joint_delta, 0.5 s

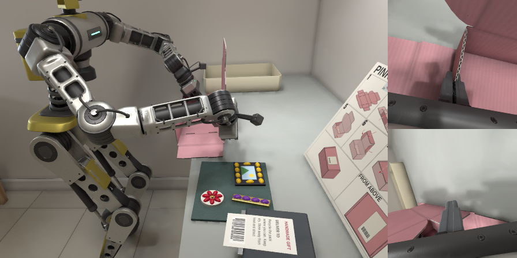R joints 47 37 -41 69 95 -70 16, 562 -176 835, 20 72 -66, -2 -67 -74, 0. L joints 62 39 -86 115 31 -79 80, 467 120 803, 55 0 -83, 0 -100 0, 3. Torso joints 366. Base. Camera 511 -977 1230, -8 89 -44, 100 6 -6

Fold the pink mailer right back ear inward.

R475584420806249534738500 L498499498499497500502498 B500500500
